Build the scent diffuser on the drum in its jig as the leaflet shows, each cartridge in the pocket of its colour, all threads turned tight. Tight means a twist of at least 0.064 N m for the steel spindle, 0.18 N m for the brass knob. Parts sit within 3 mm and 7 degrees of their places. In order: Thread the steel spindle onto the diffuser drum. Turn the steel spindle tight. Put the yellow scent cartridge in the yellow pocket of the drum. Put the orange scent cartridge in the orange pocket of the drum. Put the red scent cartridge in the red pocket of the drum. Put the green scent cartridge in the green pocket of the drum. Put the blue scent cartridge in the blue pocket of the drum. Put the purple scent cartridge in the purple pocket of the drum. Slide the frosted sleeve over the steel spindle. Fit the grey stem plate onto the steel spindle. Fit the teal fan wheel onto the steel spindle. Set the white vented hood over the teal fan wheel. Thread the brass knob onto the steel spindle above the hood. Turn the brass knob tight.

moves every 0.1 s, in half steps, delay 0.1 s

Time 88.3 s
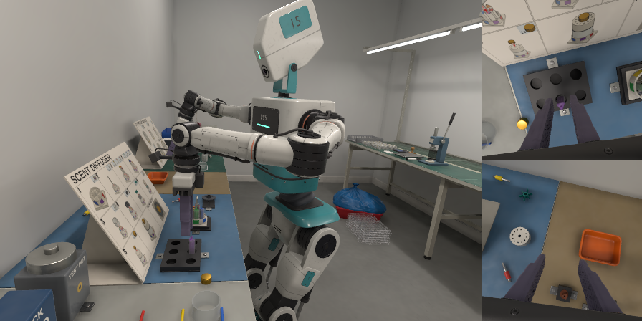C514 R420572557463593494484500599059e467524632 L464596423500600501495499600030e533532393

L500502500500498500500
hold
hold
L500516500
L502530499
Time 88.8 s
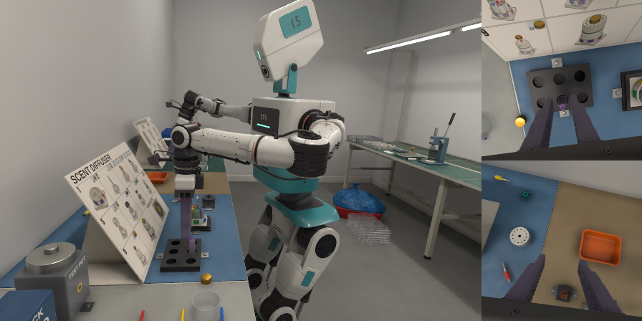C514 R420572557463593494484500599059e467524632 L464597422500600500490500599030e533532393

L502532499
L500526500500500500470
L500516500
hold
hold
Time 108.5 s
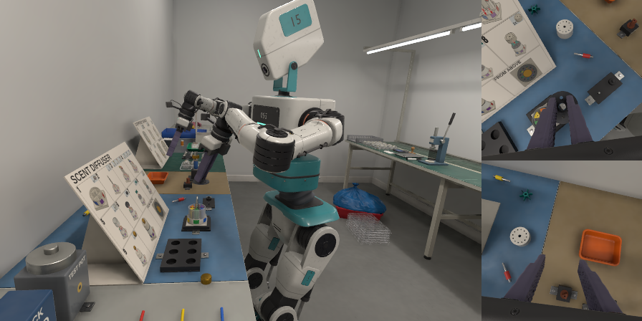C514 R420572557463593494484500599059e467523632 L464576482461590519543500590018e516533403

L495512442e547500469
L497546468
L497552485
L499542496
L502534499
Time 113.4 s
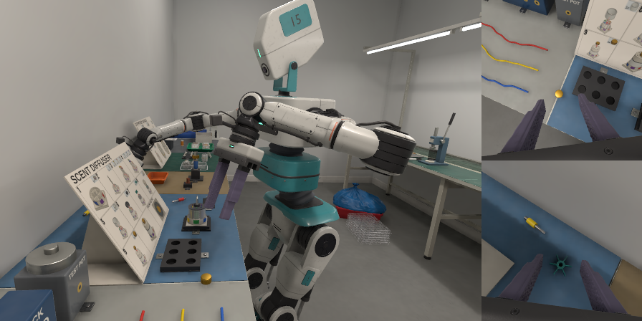C514 R372605511453583470447500585067e445539593 L485572404470593478441500581060e571526385

L500500500500500500500
hold
R499502498
R496514498500502500500
R495528496
R494532495
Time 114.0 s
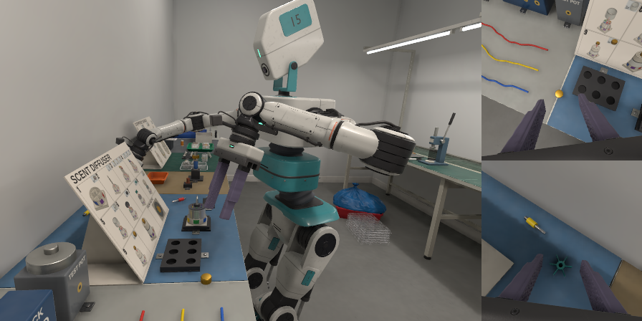C514 R372607511453583470447500584067e445539592 L485572404470593478441500581060e570526385

R493526497501500502460
R496514498501500502460
R499504498500500500460
hold
R500500500500500500460
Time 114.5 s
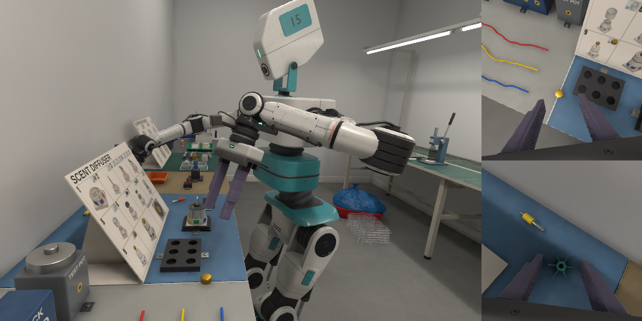C514 R370612510453583470447500585055e445542590 L485572404470593478441500581060e570526385

R500500500500500500460
R501496502500500500490
R507474507500500500490
R518448514500496500490
R544430527500490500500
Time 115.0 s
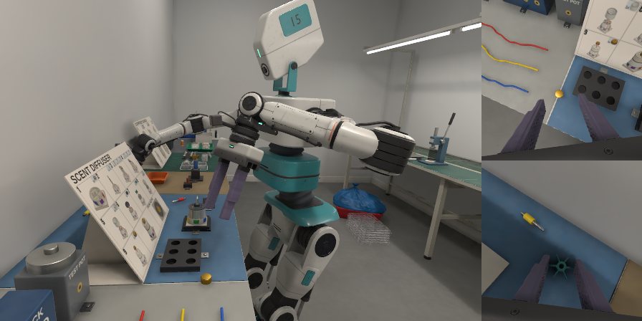C514 R372608511453583470446500584045e446539593 L485572404470593478441500581060e570526385

R572428535500486497500
R594436514502484496500
R608446482502482496500e511468536
R610454461503482498500 L499500498
R611458452500482497500
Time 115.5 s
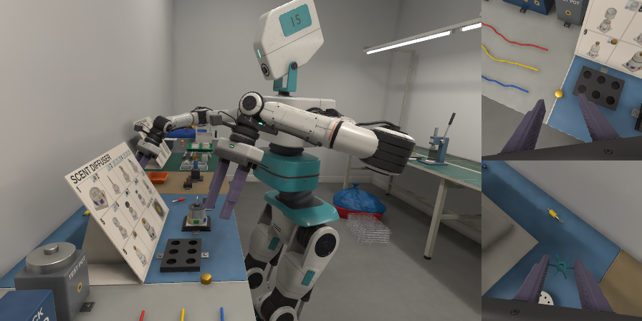C514 R392592514457583465436500577045e449532607 L485572404470593478441500581060e570527385

R611458449500484497500
R613458451500484497500
R613458448500482497500
R613458448500482497500
R611456449500484500500e481472450
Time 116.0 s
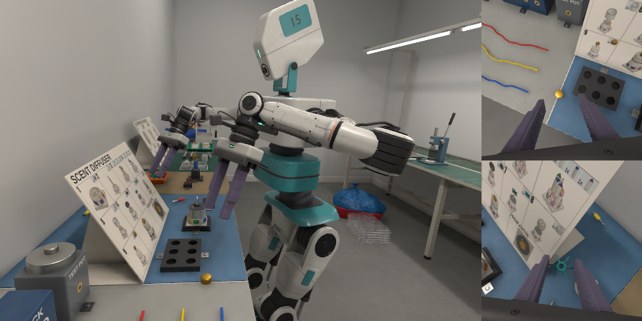C514 R422580501464584459425500566045e447528603 L485572404470593478441500581060e570527385

R611458449500484500500
R611460449499482498500
R609462449499482498500
R592482446497484500500
R571506444498486501500
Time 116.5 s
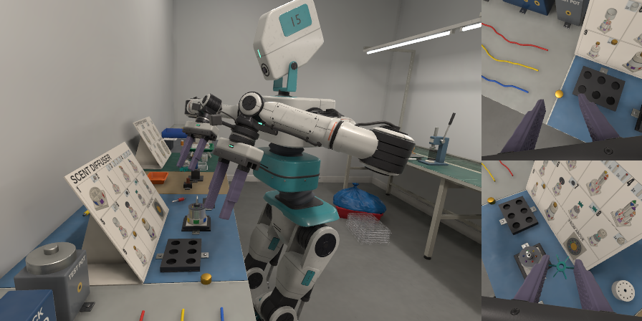C514 R456567485471584453415500552045e442521582 L485572404470593478441500581060e570526385

R543532447500488500500
R518550450499492498500e498522457
R503558453497494500500
R501556460498494501500
R500544473498496501500
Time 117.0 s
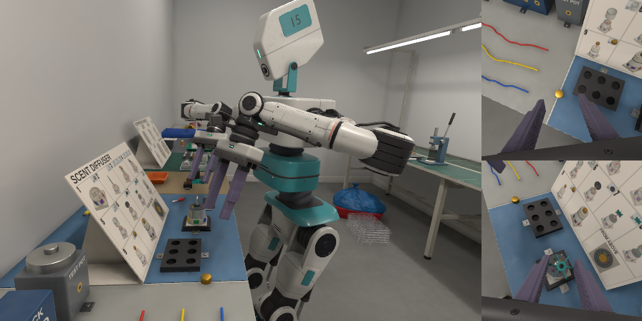C514 R464579471475583451410500544045e442527568 L485572404470593478441500581060e570527385

R499530488
R500516497
hold
R500500500
hold
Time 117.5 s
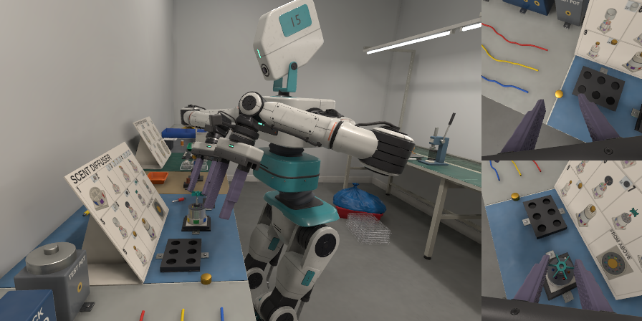C514 R464585469475583450410500543045e442530567 L485572404470593478441500581060e570527385

hold
R497502500499498498500
R496504501
R498506501
R498508501
R500510500
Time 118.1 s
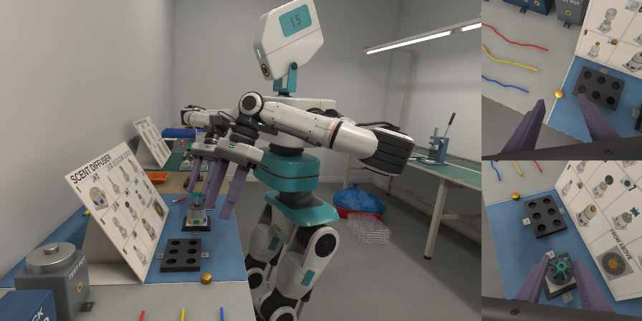C514 R463586469477583449409500542045e442531569 L485572404470593478441500581060e570527385

R500510500
R500510500
R500510500
R500508500
R500506500
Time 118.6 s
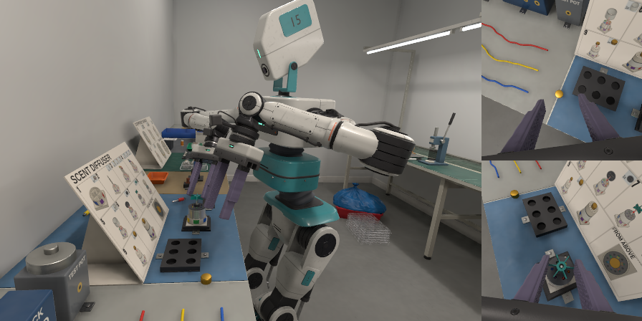C514 R463588469476583449409500543045e442532569 L485572404470593478441500581060e570527385

R501510502
R501514502
R500500500
hold
hold
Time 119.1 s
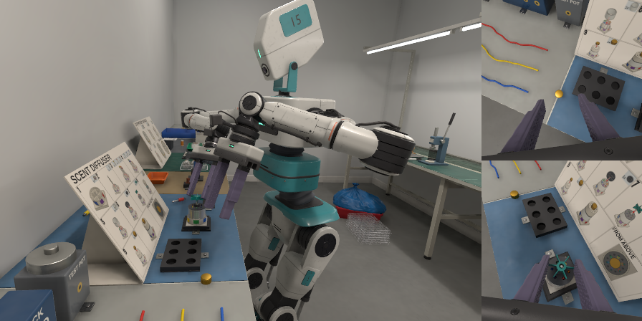C514 R463588469476583449410500543045e442533569 L485572404470593478441500581060e570527385

hold
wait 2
R501500502
R502502503
hold
R501504502
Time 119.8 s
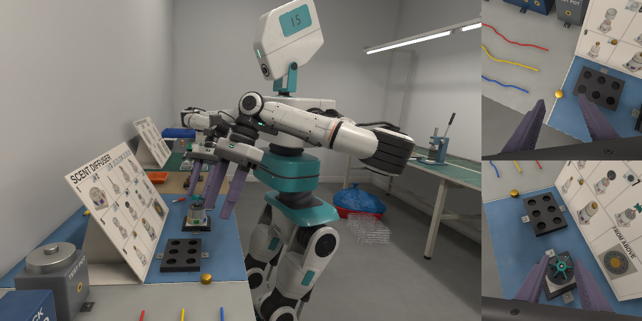C514 R463588469476583449410500543045e442533569 L485572404470593478441500581060e570527385

R501506502
R500508500
R500508500
R500508500
R500510500
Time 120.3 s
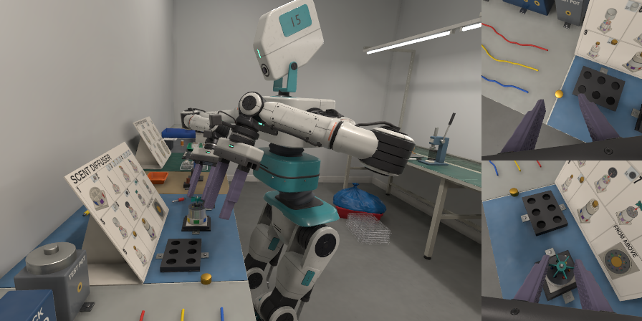C514 R463590469476583449410500543045e442534569 L485572404470593478441500581060e570527385

R500512500
R500510500
hold
R500502500
hold
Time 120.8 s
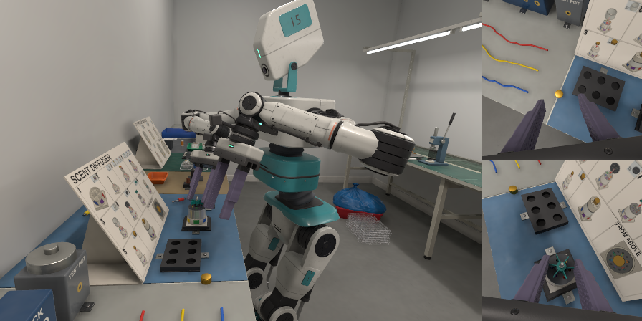C514 R463592469476583449410500543045e443535569 L485572404470593478441500581060e570527385

hold
R500500500501500502513
hold
hold
hold
R500494500
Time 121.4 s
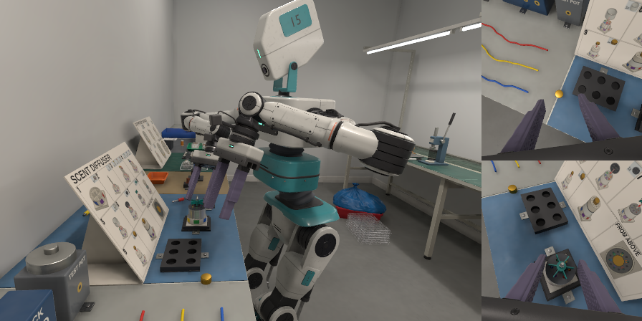C514 R463592469476583450410499543058e443535568 L485572404470593478441500581060e570527385

R498474501
R491456509500504497526
R469454532504514495500
R446468556507522493500
R431498572507526493500e501484566
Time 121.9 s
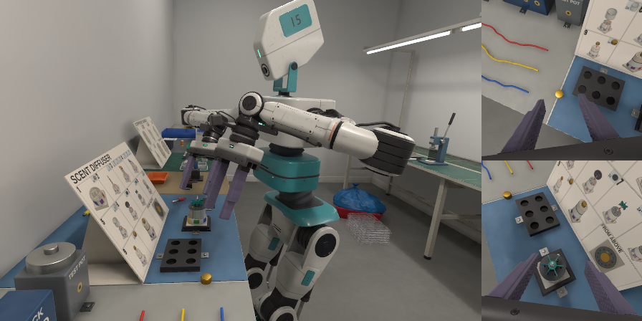C514 R457583476474585454414501551084e442530575 L485572404470593478441500581060e570527385

R423522578507528493500
R421532579507530493500
R420532580506530495500
R421532582508530497500
R422532580506530498500
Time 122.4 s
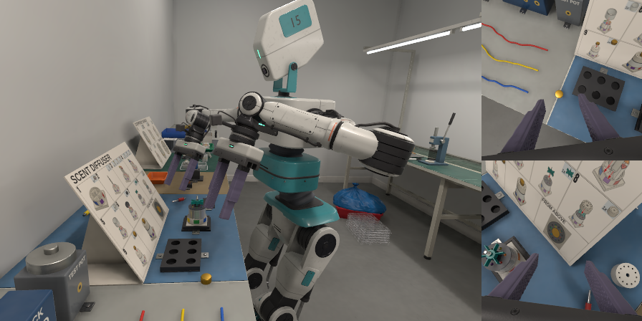C514 R437590496469589466430503571084e444531591 L485572404470593478441500581060e570527385

R422532580506530498500e517500554
R422532580506528498500
R426530575504526499500
R436530566503524500500
R455524544503516500500
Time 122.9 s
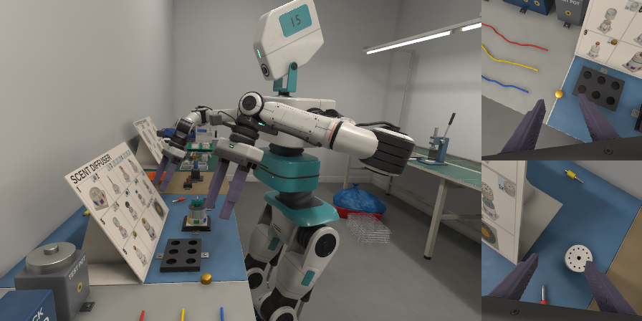C514 R416599518463591479451500587084e449532605 L485572404470593478441500581060e570527385

R474516526503508500500
R488508511501504502500
hold
hold
R500504500
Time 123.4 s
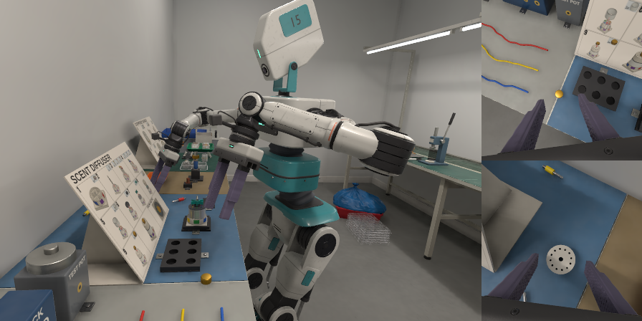C514 R411602523462591482456499590084e450534608 L485572404470593478441500581060e570527385

R498522497499500498500
R494540495
R491544494
R491538494498500501460
R496522498498500501460
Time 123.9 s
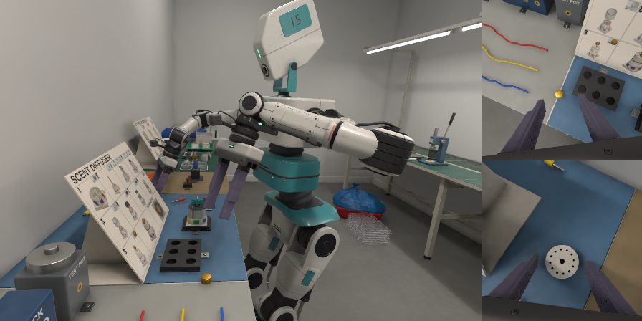C514 R409611522462591482456500590084e450538606 L485572404470593478441500581060e570527385

R500506500500500500460
R500500500
R500500500500500500460
R500500500500500500490
R500496500500500500490
R502474499500498500490e497482500
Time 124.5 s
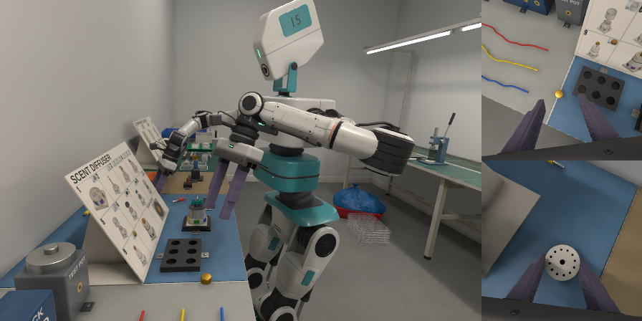C514 R409612522462591481456500590057e450538606 L485572404470593478441500581060e570527385

R507448493
R522426479502492499500
R542416462502486499500
R560428442502482499500
R575448429502482499500
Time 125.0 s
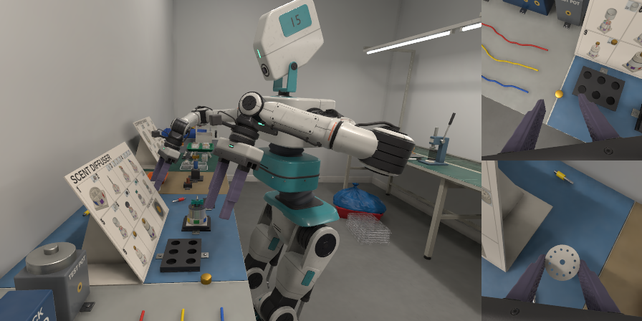C514 R414597517464591479451500587057e448532605 L485572404470593478441500581060e570527385

R580460423500484500500e477480438
R583462423499484498500e480478431
R583460423499482498500e482478424
R581460424500482500500
R581460424500482500500
